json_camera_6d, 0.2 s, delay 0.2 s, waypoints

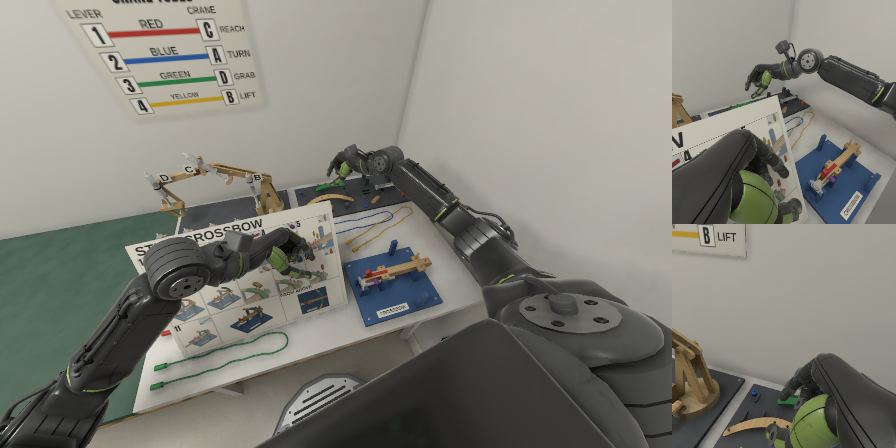R -16 -152 745, -58 53 62, -25 -84 48, 16, tips 15 25 124, 15 69 126, 6 43 74, -10 41 66, -21 39 60. L -57 83 459, 67 55 50, -12 74 -66, 14, tips 15 -26 125, 15 -67 125, 7 -44 74, -10 -40 66, -22 -39 59. Base. Head -24 49. Camera 624, 0 -66 -75
{"right": {"position": [-0.016, -0.152, 0.745], "rotation": [-0.777, -0.118, -0.618, -0.252, -0.842, 0.477], "gripper": 0.016, "thumb": [0.015, 0.025, 0.124], "index": [0.015, 0.069, 0.126], "middle": [0.006, 0.043, 0.074], "ring": [-0.010, 0.041, 0.066], "little": [-0.021, 0.039, 0.060]}, "left": {"position": [-0.057, 0.083, 0.459], "rotation": [0.733, -0.383, -0.562, -0.118, 0.742, -0.660], "gripper": 0.014, "thumb": [0.015, -0.026, 0.125], "index": [0.015, -0.067, 0.125], "middle": [0.007, -0.044, 0.074], "ring": [-0.010, -0.040, 0.066], "little": [-0.022, -0.039, 0.059]}, "base": [0.000, 0.000, 0.000], "head": [-0.421, 0.850]}

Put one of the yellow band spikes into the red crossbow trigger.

{"right": {"position": [-0.016, -0.152, 0.745], "rotation": [-0.783, -0.118, -0.611, -0.243, -0.846, 0.475], "gripper": 0.016, "thumb": [0.015, 0.025, 0.124], "index": [0.015, 0.069, 0.126], "middle": [0.006, 0.043, 0.074], "ring": [-0.010, 0.041, 0.066], "little": [-0.021, 0.039, 0.060]}, "left": {"position": [-0.058, 0.083, 0.459], "rotation": [0.733, -0.383, -0.562, -0.118, 0.742, -0.660], "gripper": 0.014, "thumb": [0.015, -0.026, 0.125], "index": [0.016, -0.067, 0.126], "middle": [0.006, -0.043, 0.075], "ring": [-0.010, -0.040, 0.065], "little": [-0.022, -0.040, 0.060]}, "base": [0.004, -0.022, 0.076], "head": [-0.421, 0.850]}
